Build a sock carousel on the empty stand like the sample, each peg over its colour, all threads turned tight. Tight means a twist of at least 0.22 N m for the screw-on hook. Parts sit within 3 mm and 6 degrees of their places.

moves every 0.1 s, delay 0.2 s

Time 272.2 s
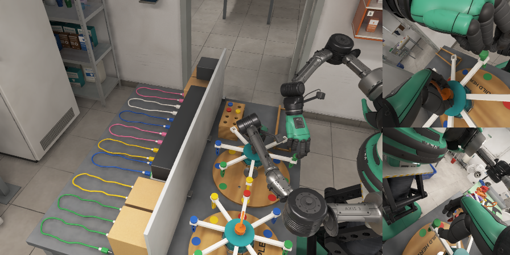C543 R595708434503600499514498401036t515522624i524573626m506572625r490539564l479539559e643654520 L560717445497600500446498416023t515475624i520437625m504437625r488443622l472440609e568670348

Rt500504500i500495500m500495500
Rt500504500i500494500m500495500
Rt500504500i500494500m500495500
Rt500504500i500494500m500495500
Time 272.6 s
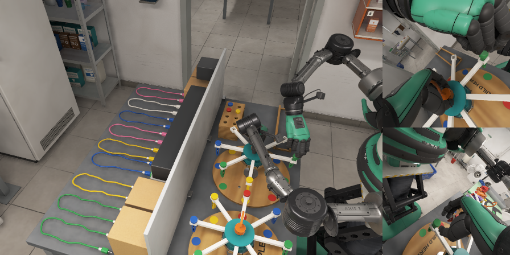C543 R595708434503600499514498401024t515527624i524565626m506567625r490540566l478539560e643654520 L560717445497600500446498416023t515475624i520437625m504437625r488443622l472440609e568670348

Rt500504500i500494500m500495500 L499514498
Rt500505500i500494500m500495500
Rt500505500i500494500m500495500
Rt500505500i500494500m500495500
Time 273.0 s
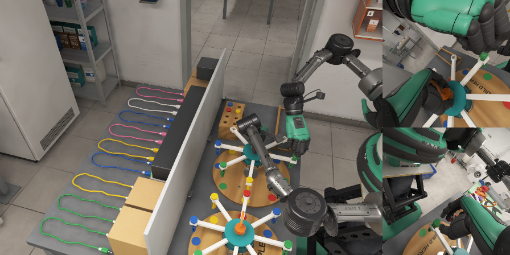C543 R595708434503600499514498401013t515531624i524558626m506560626r490540566l478539560e643654520 L560717445497600500446498416023t515475624i520437625m504437625r488443622l472440609e568670348

Rt500505500m500495500
Rt500505500i499497499m500495500
R502500503t499505500
R505501505t500501499m500499499
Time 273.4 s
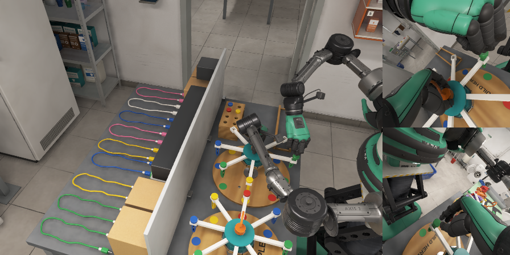C543 R595708434503600499514498401001t516537625i524552626m506554626r490540566l478539560e643654520 L560717445497600500446498416023t515475624i520437625m504437625r488443622l472440609e568670348

R504507505t500506498i499497499m500497498r500500499l501500499
R501513503t501510496i499495498m500495497r500500497l501500497
R499511501t501514495i498493497m500493497
Rt501505498i499497499m500498499r500500497l501500497
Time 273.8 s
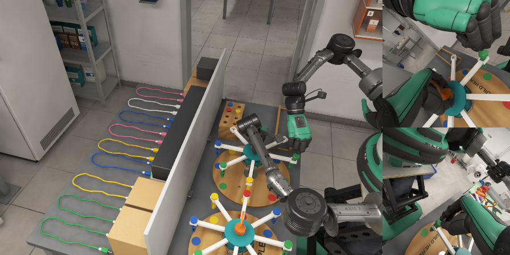C543 R597709435503600499514498401000t515540624i524550625m506551625r490540566l478539560e645655521 L560717445497600500446498416023t515475624i520437625m504437625r488443622l472440609e568670348

Rt500502500i500499500m500499500r500500497l501500498
Rr500500497l500500498
Rt500503499r500501498l500501498
Ri499498499
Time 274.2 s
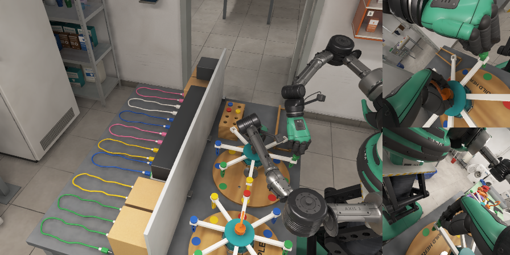C543 R597711435503600498514498401000t515541624i524550626m507550625r490540562l479539556e644656521 L560717445497600500446498416023t515475624i520437625m504437625r488443622l472440609e568670348

R498503500
R497505500
R497506500
R497506500
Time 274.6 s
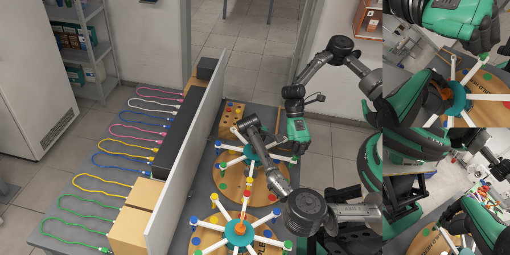C543 R597712435503600498514498401000t515541624i524550625m507550625r490541560l479540554e644656521 L560717445497600500446498416023t515475624i520437625m504437625r488443622l472440609e568670348

R497506500l500500501
R497508500t500506498i499494498m499498499r500500501
R498509500
R498510500t501507498
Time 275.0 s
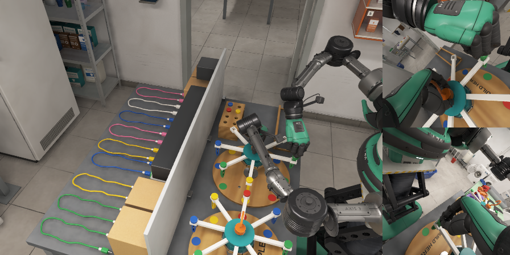C543 R596714435503600498514498401000t515540624i523550625m506549624r490541560l479540555e644656521 L560717445497600500446498416023t515475624i520437625m504437625r488443622l472440609e568670348

R497511499
R497512499t501508498i499496499
R497512499t501509497m500498499r500501499l500500499
R497511499t501510497i498495499r500501498
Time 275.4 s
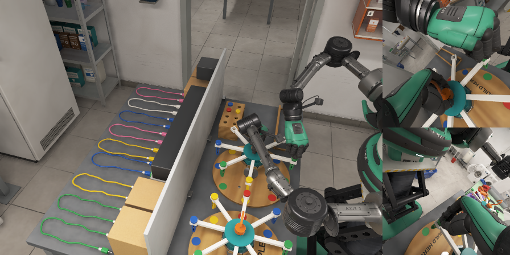C543 R595715435503600499514498401000t515540624i524547625m506549624r490541561l478540555e643657520 L560717445497600500446498416023t515475624i520437625m504437625r488443622l472440609e568670348

R497511499t501512496m500497499l500500498
R497511499
R496512499t502515495i498495498m500497498r499501498l500501498e496501498
R496513499
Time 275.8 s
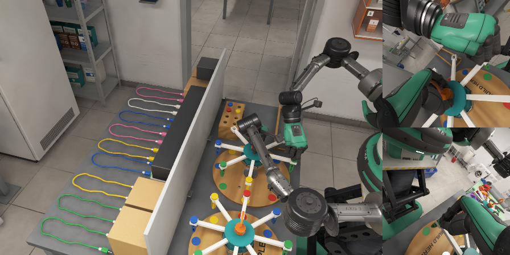C543 R595718435503600499514498401000t515539625i523546624m506547624r490542559l478540554e642658520 L560717445497600500446498416023t515475624i520437625m504437625r488443622l472440609e568670348

R497500501 L497515499
R497499501i498494498m500497499r500501498l500500499
hold
hold
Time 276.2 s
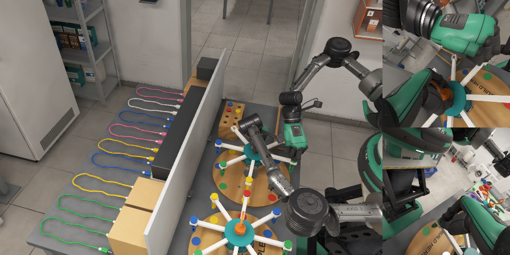C543 R595717435503600499514498401000t515540624i523547625m506548623r489543558l478541552e642658520 L560717445496600500446498416023t514475624i520437625m504437625r488443622l472440609e568670347

hold
hold
R499498501
R500492501t501507497i500500499m500503500r500499501l501500501
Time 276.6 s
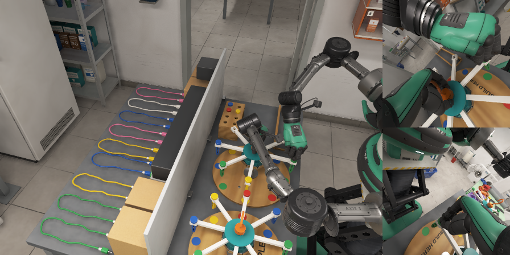C543 R595717434503600498514498401000t515540624i523547625m506548624r490543556l478541551e642658520 L560717445497600500446498416023t514475624i520438625m504437625r488443622l472440609e568670348

R499487500t501493499i502512501m501514501r500499503l501498503
R499485500t500483501i502519501m501520502r500498508l501498505
R499491501t500482501i500518501m500518501r500498507
R499497501i499513500r500499505
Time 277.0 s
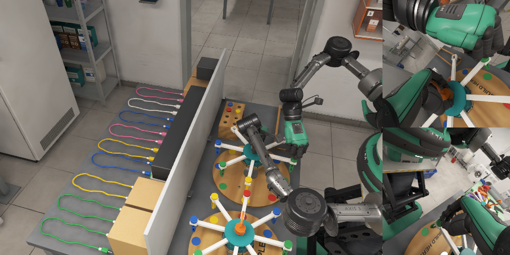C543 R595714434503600499514498401001t515539623i524553625m507556625r490542558l478540553e642657520 L560717445497600500446498416023t514475624i520438625m504437625r488443622l472440609e568670348

R498500501r500499503l500500502
Rt500499500r500500502
Rt500507500i500496500m500497500l500500503
Rt500507500i500495500m500495500
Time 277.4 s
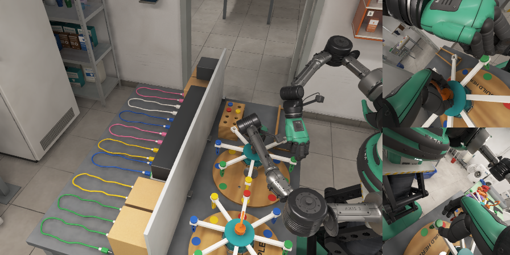C543 R595712434503600499514498401031t515524624i524570625m506570625r490540565l478539557e643656520 L560717445497600500446498416023t514475624i520437625m504437625r488443622l472440609e568670348

Ri500495500
Rt500504500i500494500m500495500
Rt500504500i500495500m500495500
Rt500504500i500494500m500495500
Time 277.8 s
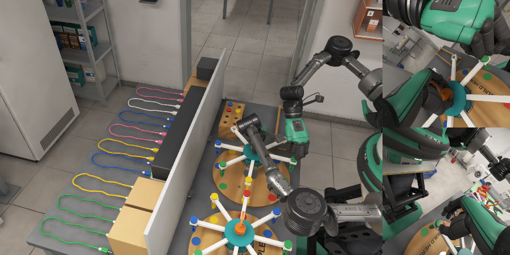C543 R595712434503600499514498401020t515530624i524565626m506565625r490540566l478539560e643656520 L560717445497600500446498416023t514475624i520437625m504437625r488443622l472440609e568670348

Rt500504500i500494500m500495500
Rt500504500i500494500m500495500
Rt500504500i500494500m500495500
Rt500505500i500494500m500495500
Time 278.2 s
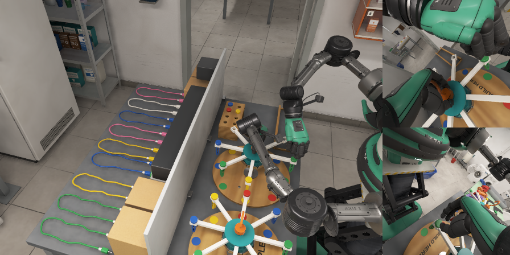C543 R595712434503600499514498401008t515535624i524558626m506559625r490540566l478539560e643656520 L560717445497600500446498416023t514475624i520437625m504437625r488443622l472440609e568670348

Rt500505500m500495500
Rt500505500m500495500
Rt500503499i499497499m500498499l501500500
R499501502t500508497i499495498m499496498r500500498l501500498
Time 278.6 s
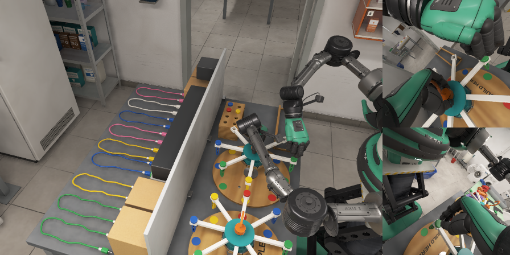C543 R595712434503600499514498401000t515540625i524552626m506553625r490540566l478539560e643656520 L560717445497600500446498416023t515475624i520437625m504437625r488443622l472440609e568670348

R499502503t501511495i498494497m499495497r500500497
R499507503t500505499i499498499m500498500r500500497l501500497
R499511501t500503499r500500497
R498509501r500500497l500500498
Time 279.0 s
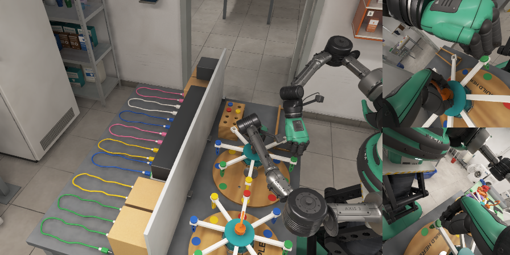C543 R595712435503600499514498401000t515543624i524550625m506551625r490540564l479539558e643656520 L560717445497600500446498416023t515475624i520437625m504437625r488443622l472440609e568670348

Rm500498499l500501498
Rr500501498
hold
hold
R499503500
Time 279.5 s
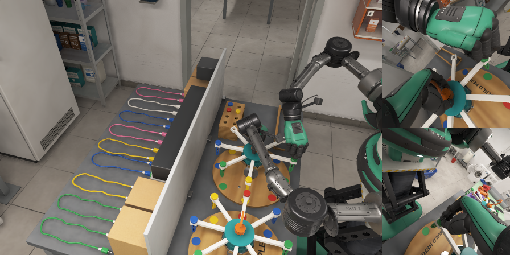C543 R595715435503600498514498401000t515542624i523551625m506551625r490541560l479540555e643658520 L560717445497600500446498416023t515475624i520437625m504437625r488443622l472440609e568670348

R499505500
R499507501
R498506501
R498506501
R498507501
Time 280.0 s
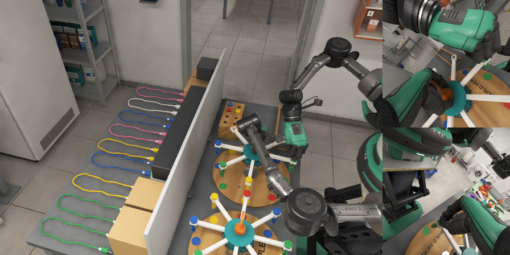C543 R595717435503600499514498401000t515542624i523551625m506551625r490541560l479540555e643658521 L560717445497600500446498416023t515475624i520437625m504437625r488443622l472440609e568670348

R498509501t501509497i499495498m499497498
R498511501t502514495i498493497m499495497r500501499l500500499
R498513501r500501498l500501498
R498514501r500501497
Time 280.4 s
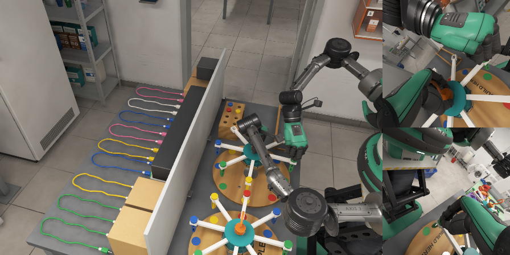C543 R595718435503600498514498401000t515542624i523550625m506550625r490541560l479540555e643659521 L560717445497600500446498416023t515475624i520438625m504437625r488443622l472440609e568670348

R497500501l500501498
Rm500495498r499501498l500501498
R497502501
Rr500501499
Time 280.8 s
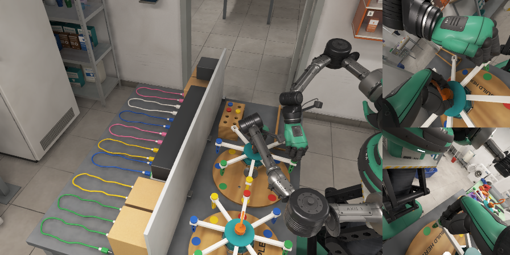C543 R596718435503600499514498401000t515544623i523550625m506550624r490542558l478541552e642659521 L560716445496600500446498416023t514475624i520438625m504437625r488443622l472440609e568670347

hold
hold
R499498501
R499492501t501506497i500499499m500500499r500499501l501499501
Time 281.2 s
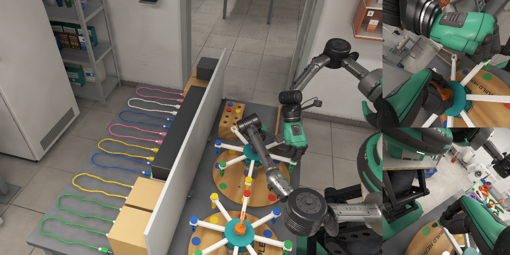C543 R595717435503600498514498401000t515543624i523550625m506550625r490543556l478542551e642659521 L560717445497600500446498416023t515475624i520438625m504437625r488443622l472440609e568670348

R498486501t501492500i501510500m500511500r500498503l501498505
R499485501t500482501i501515501m500517501r500496507
R499490501t500481502i501516501m500515501r500498508
Ri500512500m500511501
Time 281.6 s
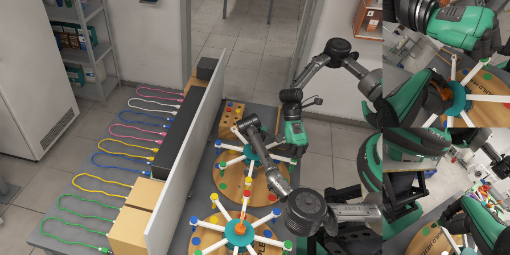C543 R595714435503600498514498401000t515543623i523553625m506553624r490542558l479541553e643658521 L560717445497600499446498416023t515475624i520438625m504437625r488443622l472440609e568670348

Rt500494500m500505500l500500502
hold
hold
Rt500506500i500497500m500497500l500499502
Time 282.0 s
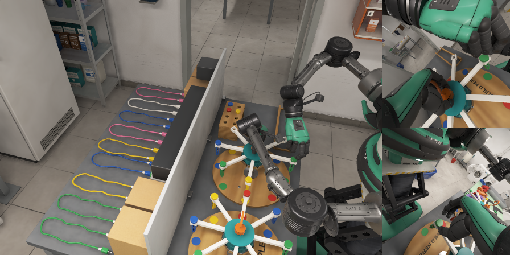C543 R595711435503600498514498401029t515525625i524569625m506569625r490540565l479540556e643658521 L560717445497600500446498416023t515475624i520438625m504437625r488443622l472440609e568670348

Rt500506500i500495500m500495500
Rm500495500
Rt500505500i500495500m500495500
Ri500495500m500495500
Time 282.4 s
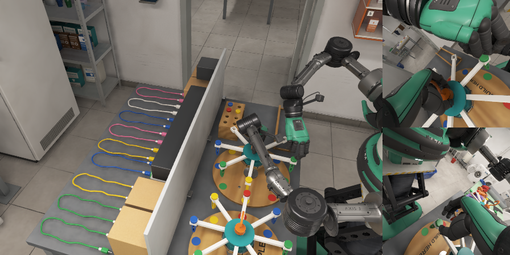C543 R595712435503600498514498401021t515529624i524566625m506566625r490540566l478539559e643658521 L560717445497600499446498416023t515475624i520438625m504437625r488443622l472440609e568670348

Rt500504500i500495500m500495500
Rt500504500i500495500m500495500
Rt500504500i500495500m500495500
Rt500505500i500495500m500495500
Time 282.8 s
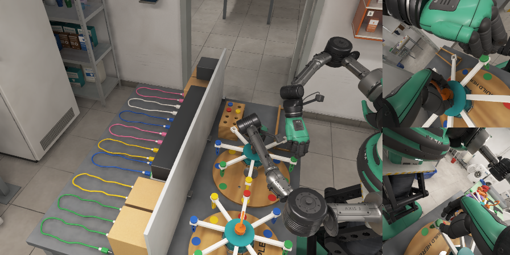C543 R595712435503600498514498401012t515533624i524561625m506560625r490540566l478539559e643658521 L560717445497600499446498416023t515475624i520438625m504437625r488443622l472440609e568670348

Rt500505500i500495500m500495500
Rt500505500i500495500m500495500
Rt500505500i500495500m500496500
R498500500t500504499i499497499m500498499
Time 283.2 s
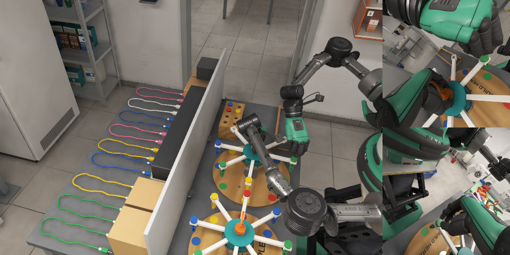C543 R595712435503600498514498401001t516539625i524555626m506554626r490540566l478539559e643658521 L560717445497600500446498416023t515475624i520438625m504437625r488443622l472440609e568670348

R497500499t500508497i499495498m500495498r500500498l501500499
R496502498t501513495i498493498m500493497r500500497l501500497
R497511498t500505498i499497499m500497499
R498518500t500503499i499498499r500500497l500500497e497504499
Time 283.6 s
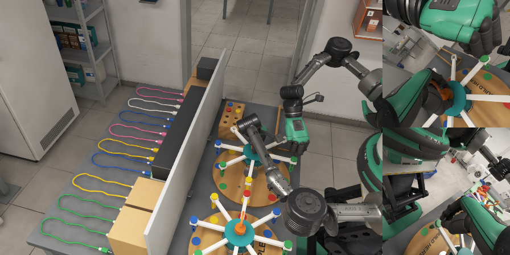C543 R595711435503600498514498401000t515543624i524551625m506551625r490540565l479539559e643657521 L560717445497600499446498416023t515475624i520438625m504437625r488443622l472440609e568670348

R498514501r500500497e498502499
R498505501t500504499r500501498l500501498
Rl500501499
hold
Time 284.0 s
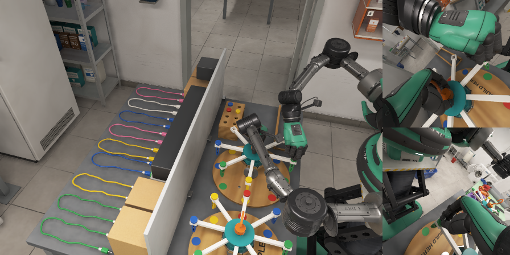C543 R595717434504600499514498401000t515542624i523551625m506550625r490540561l479539555e642659520 L560717445497600499446498416023t515475624i520438625m504437625r488443622l472440609e568670348

hold
R498503501
R498505501
R499507501
R499508501t500508497i499495498m499496498
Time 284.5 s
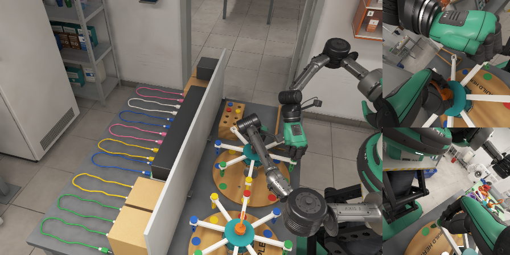C543 R595717434503600498514498401000t515542624i523551625m506550625r491541560l479540554e642659520 L560717445497600499446498416023t515475624i520438625m504437625r488443622l472440609e568670348

R499510501t501513495i498493498m499494497r499501499l500500499
R499512502t501514495m499493497r499501498l500501498
R499514502i498493497r500501497
R498514502l500501498
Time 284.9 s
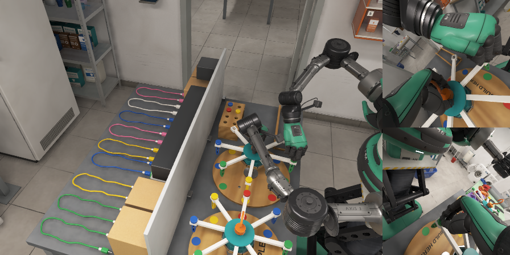C543 R595718434503600498514498401000t515544624i523551625m506550625r490541560l478540554e642659520 L560717445497600500446498416023t515475624i520438625m504437625r488443622l472440609e568670348

R497500501t501512495m500495497r500501498
hold
Rr499501499
Rt501512495m500494497l500500499
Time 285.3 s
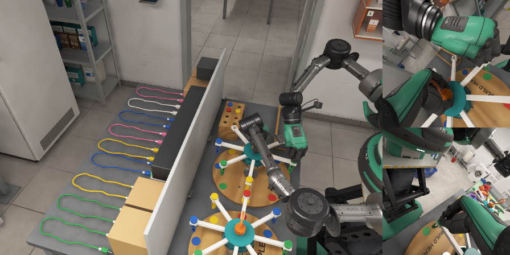C543 R595718434503600499514498401000t515544624i523551625m506549625r490542557l478541552e642660520 L560716445495600500446497416023t514475624i520438625m504437625r488443622l472440609e568670347

Rr500501499
hold
R499503501t501511496i499494498m499495498
R499498501t500502498i500502499m500503499r500498502l501500501
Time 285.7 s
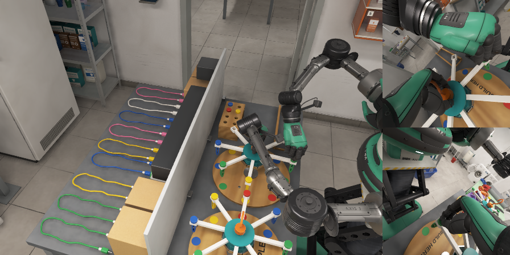C543 R595717434503600498514498401000t515544623i523551625m507550625r490543556l478541551e642659520 L560717445497600499446498416023t515475624i520438625m504437625r488443622l472440609e568670348

R499492501t500488500i501513501m500514500r500496505l501498506
R499486500t500480501i500518500m501519501r500498508l501498505
R499485500m500516501r500499507l500498507
Ri499508500
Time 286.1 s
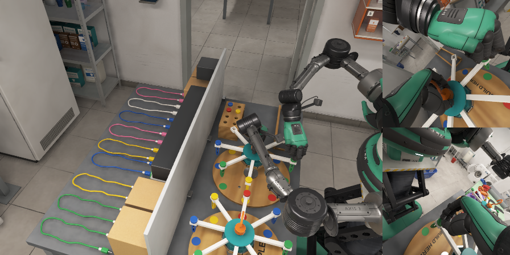C543 R595715434503600498514498401003t515539623i524558625m507558624r490540560l479540554e642659520 L560717445497600499446498416023t515475624i520438625m504437625r488443622l472440609e568670348

R498498501r500500502l500500502
Ri500501500r500500501l501500501
hold
R498502501
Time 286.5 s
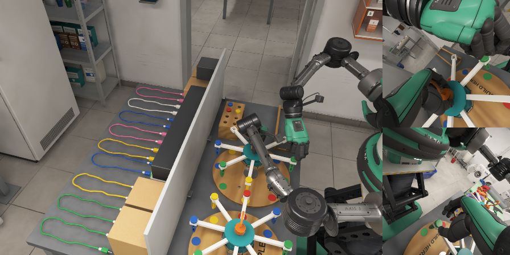C543 R595712434503600498514498401030t515524624i524569625m507570625r490540565l478539559e642658520 L560717445497600499446498416023t515475624i520438625m504437625r488443622l472440609e568670348

R498507500501500502500
R498513500502500503500
R499519500e499503500
R499520500500500501500e499503500
R498512500
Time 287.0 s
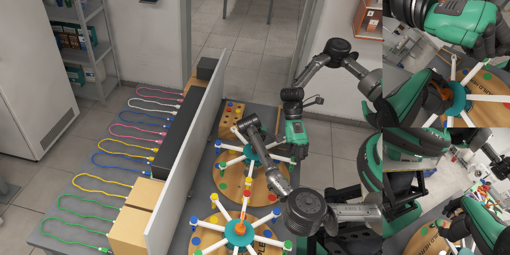C543 R595714434501600500514500401031t515524624i524570625m507570625r490540566l479539559e642658520 L560717445497600499446498416023t515475624i520438625m504437625r488443622l472440609e568670348

R499504501
hold
hold
Rt500504500i500496500m500496500
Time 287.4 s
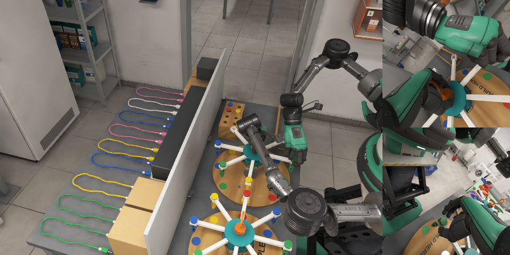C543 R595719434500600500514500401031t515524624i524570625m507570625r490540566l479539560e642659520 L560717445497600499446498416023t515475624i520438625m504437625r488443622l472440609e568670348

Rt500505500i500495500m500495500
Rt499505500i500495500m500495500
Rt499505500i500495500m500495500
Rt500504500i500495500m500495500
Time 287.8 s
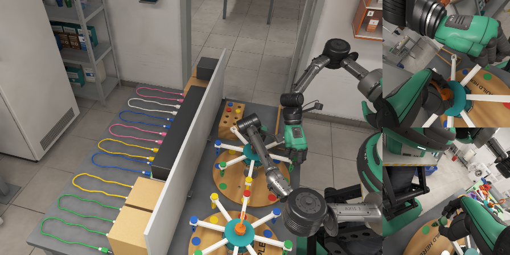C543 R595719434500600500514500401022t515528624i524565625m507565625r490540566l479539560e642659520 L560717445497600499446498416023t515475624i520438625m504437625r488443622l472440609e568670348

Rt500499500i500495500m500495500
Rt501507498i499497499m500497499
Rt501518494i498493497m499494496r500500498l500501498
Rt502527490i498490496m499491495r500500497l501500497
Ri498489496m499490495l501500497
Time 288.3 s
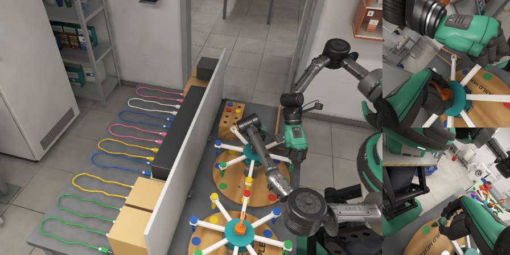C543 R595719434500600500514500401018t515529625i524562626m507562626r490540566l479539559e642659520 L560717445497600499446498416023t515475624i520438625m504437625r488443622l472440609e568670348

Ri498488496m500489496r500500497l501500497
R498500500r500500497
Rl500500498
Rr500500497l500500498
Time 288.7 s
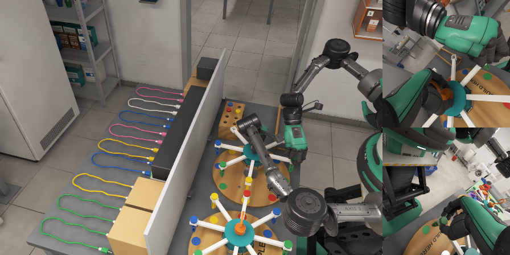C543 R595719434500600500514500401015t515531624i524562625m506562625r490540562l479539556e642659520 L560717445497600499446498416023t515475624i520438625m504437625r488443622l472440609e568670348

hold
Rr500501497l500501498
R499500502500499500500
hold
R499501502500498500500m499489495r500501499l500501499
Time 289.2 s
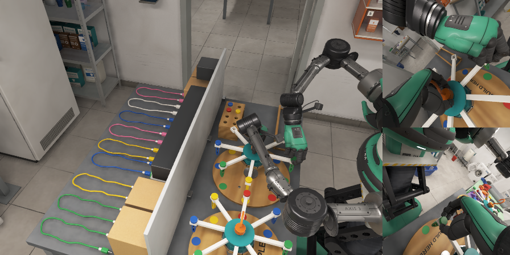C543 R595719434500600500514500401015t515531624i524562625m507562625r490540558l479540553e642659520 L560717445497600499446498416023t515475624i520438625m504437625r488443622l472440609e568670348

R499501502
hold
Rr499501499l500501499
hold
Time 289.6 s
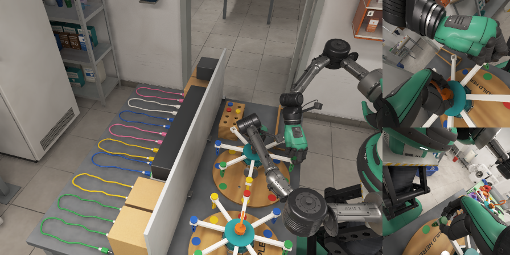C543 R595720435499600500516500401015t515532624i524562625m506562625r490541557l478541552e642660521 L560717445497600499446498416023t515475624i520438625m504437625r488443622l472440609e568670348

R498500501
hold
R498500502
R499500502500499499500
R499500502
R499501502500499500500
hold
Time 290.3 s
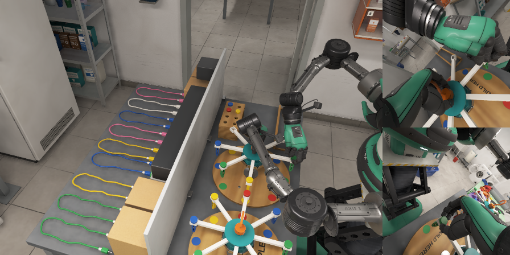C543 R595719435500600500517500401015t515532624i524562625m506562625r490542556l478542551e642660521 L560717445497600499446498416023t515475624i520438625m504437625r488443622l472440609e568670348

hold
R498500502
R499500502500499500500t501523491r500501500
R499500502
hold
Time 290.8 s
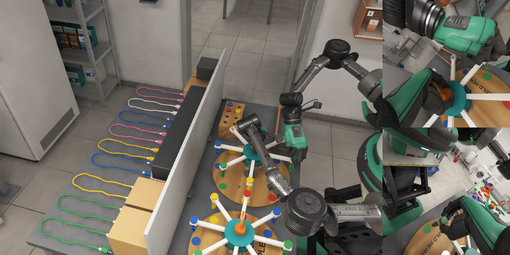C543 R595719436500600500518500402015t515532624i524562625m506562625r490542556l478542551e643660521 L560717445497600499446498416023t515475624i520438625m504437625r488443622l472440609e568670348

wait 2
Rt500512497i499494498m500494498
Rt500501500i500499500m500499500
Rt500499500i500501500m500501500
R498501502t500499500i500502500m500502500
Rt500499500i500502500m500502500
Rt500498500i500502500m500502500
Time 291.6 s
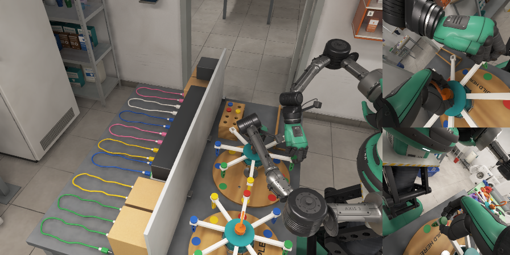C543 R595719436500600500518500402018t515530624i524563626m506563626r490543556l478542551e643660521 L560717445497600499446498416023t516475624i520438625m504437625r488443622l472440609e568670348

Rt500495500i500506500m500506500r500499502l500499503
R499500500500499499500t500495500m500507500r500498506
Ri500503500m500504500r500499505l501498506
Rl500499504
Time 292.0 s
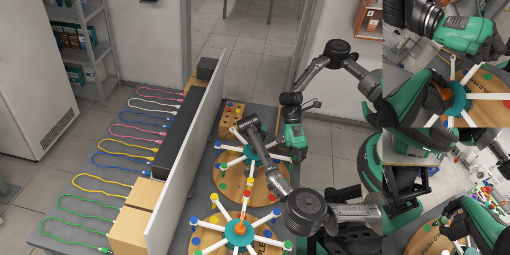C543 R595720436500600500518500402024t515528624i524567626m506567625r490542557l478542551e643660521 L560717445497600499446498416023t516475624i520438625m504437625r488443622l472440609e568670348

R498495503m500499500r500500502l500500503
R499485506r500500502l500500502
R500480518500504500500r500500502
R502484535500511500500r500500502
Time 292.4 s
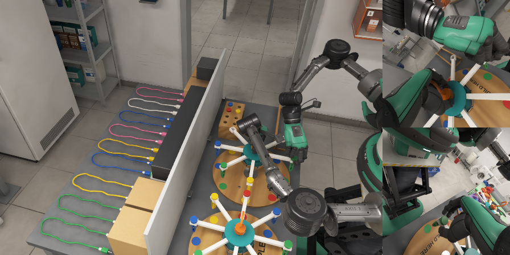C543 R595719436500600500519500402031t515524624i524570626m506571625r490541562l478540557e643660521 L560717445497600500446498416023t516475624i520438625m504437625r488443622l472440609e568670348

R501491551500519500500r500500502l501500501e552503517
R498497561500526500500e558506514
R491499564500530499500r500499501
R482500562500533499500r500499501l500499501
